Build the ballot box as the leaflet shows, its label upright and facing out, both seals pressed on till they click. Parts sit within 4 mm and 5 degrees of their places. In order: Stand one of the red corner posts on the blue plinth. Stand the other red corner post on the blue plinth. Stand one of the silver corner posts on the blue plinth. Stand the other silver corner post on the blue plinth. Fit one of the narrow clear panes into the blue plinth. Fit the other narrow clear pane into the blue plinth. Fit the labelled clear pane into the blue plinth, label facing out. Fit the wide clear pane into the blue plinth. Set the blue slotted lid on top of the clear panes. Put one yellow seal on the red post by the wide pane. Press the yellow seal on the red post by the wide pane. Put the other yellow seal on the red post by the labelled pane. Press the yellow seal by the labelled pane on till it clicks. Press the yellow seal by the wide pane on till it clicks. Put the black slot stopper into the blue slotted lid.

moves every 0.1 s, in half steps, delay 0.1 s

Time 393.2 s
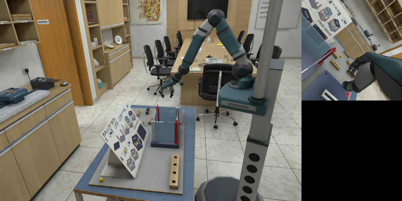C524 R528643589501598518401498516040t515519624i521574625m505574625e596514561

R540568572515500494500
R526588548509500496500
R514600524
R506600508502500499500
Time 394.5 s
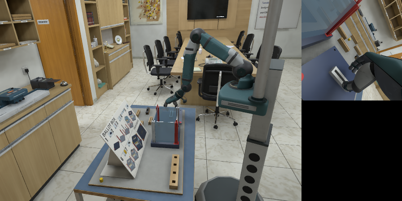C524 R536678602505596527401501516040t515519624i521574625m505574625e576539579

R501534508502500499500
R502544510
R502546510503500501500
R502540510
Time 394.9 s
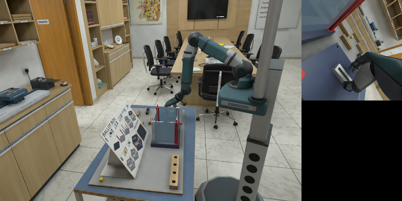C524 R536685604505596527401501516040t515519624i521574625m505574625e574545581

R503530507
R502516504
hold
hold
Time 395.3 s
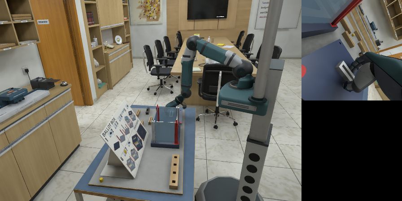C524 R536690605504596529401499517039t515519624i521574625m505574625e571551584

Rt500505500i500496500m499496500
hold
Rm500496500
Rt500503500i500496500m500495500
Rt500503500
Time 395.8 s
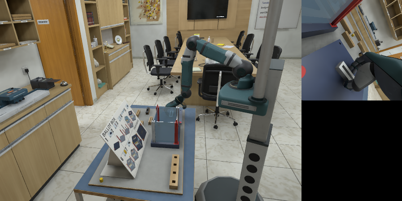C524 R536690605504596529401499517033t515523624i521572625m504570625e571551584

Rt499500500i500496500m500495500
Rt500498500i501500500m500495500
Rm500495500
Rm500495500
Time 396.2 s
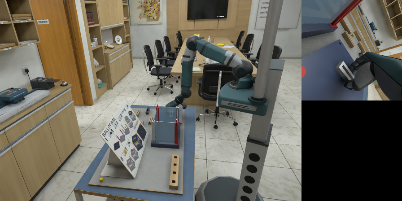C524 R536689605504596529401499517030t515523624i521572625m504564625e571551584

Rt500503500i500498500m500500499
Rt500509499i500495500m500498499
Rt501513497i500492498m500497498
R505504502t501512497i500491498
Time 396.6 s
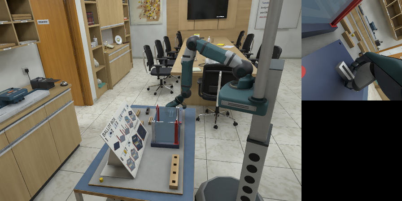C524 R536689605504596529401499517027t515525624i521572625m504563625e571551584

R503486503t501512497i500492498m500494498
R501462502499500498500i500498501m501492498
R501432502i500499500m501491497
R501408502t499510498i500497500
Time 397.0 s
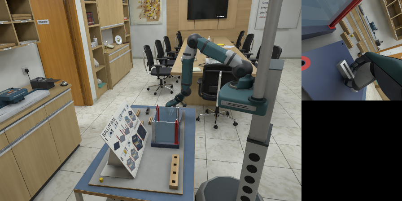C524 R536685605505596528401500517022t517528624i521566625m504564626e573547583

R502394499
R500390500
R500388500
R501388502t498511497i500497499m500491497
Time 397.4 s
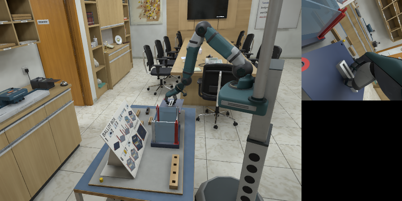C524 R536663605505596528401500516021t517528624i521566625m504563626e583529577

R500388500
R498392494
R490404470494500502500
R483422442489500505500
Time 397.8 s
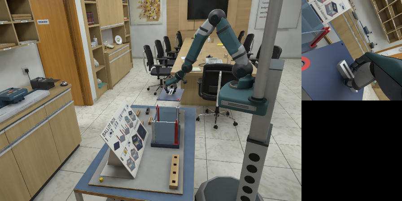C524 R536639604504596528401500516021t517528624i521565625m504563626e600514567

R478452420484500504500
R475476407483500505500
R472492399483500505500t497511497m500491496
R473498397480500504500
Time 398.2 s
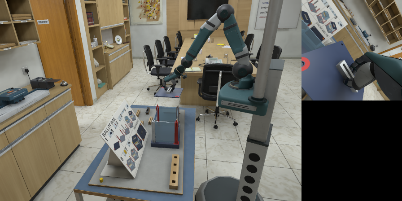C524 R531631586501598517401498516021t517528624i521565625m504563626e608508557

R474498394480500504500
R476498393480500504500
R478498394481500501500
R481500395481500501500
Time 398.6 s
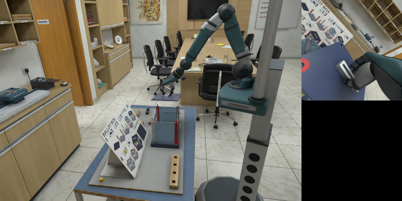C524 R526630564499600503401498517021t516528624i521565625m503563626e607507552

R483500405483500501500
R486498419485500500500
R489498437489500500500
R493498457492500501500
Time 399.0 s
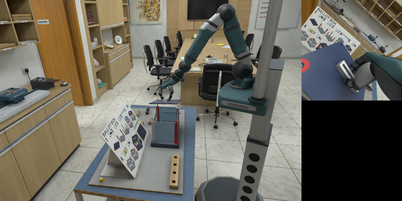C524 R523630546499600492401500516021t516528624i521565625m503563626e606507547

R496498476
hold
hold
hold
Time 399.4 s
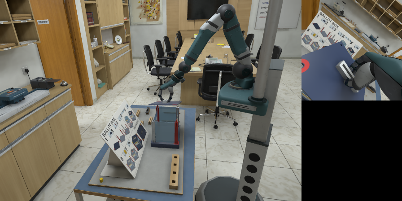C524 R522630542499599490401500516021t516528624i521565625m503563626e605508545

hold
R502504495501496502500t497511497m501490495
R503508492504492505500
R503512490505490507500
R502512488505492507500
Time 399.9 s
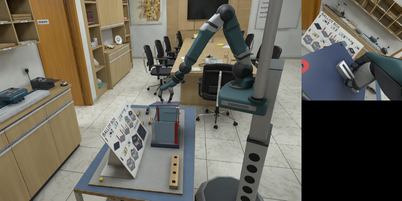C524 R522631541497600491401498514021t515528624i521565625m503563625e604508545

R501514491504492505500
R501514493503494503500
R502516495501498502500
R501518497
